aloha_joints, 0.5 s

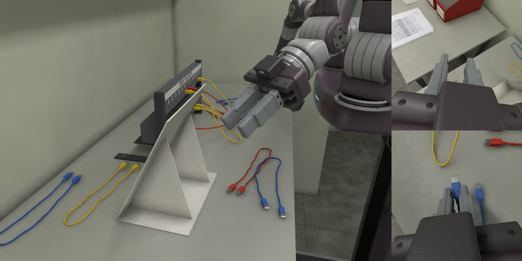R joints 64 73 1 80 -139 -62 25, 344 -471 88, 35 60 -72, 86 -51 -1, 14. L joints 55 -3 25 131 -9 -31 4, 319 524 365, 55 64 -53, 76 -65 -1, 29. Torso joints 794. Base. Camera 263 987 563, 24 -88 -41, -97 -26 -1
[0.958, -0.053, 0.437, 2.292, -0.154, -0.549, 0.072, 0.31, 1.113, 1.266, 0.019, 1.397, -2.422, -1.081, 0.441, 0.14, 0.794, 0.000, 0.000, 0.000]

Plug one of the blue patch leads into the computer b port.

[0.959, -0.052, 0.437, 2.291, -0.155, -0.549, 0.073, 0.31, 1.115, 1.205, 0.055, 1.489, -2.373, -1.025, 0.401, 0.00, 0.794, 0.000, 0.000, 0.000]
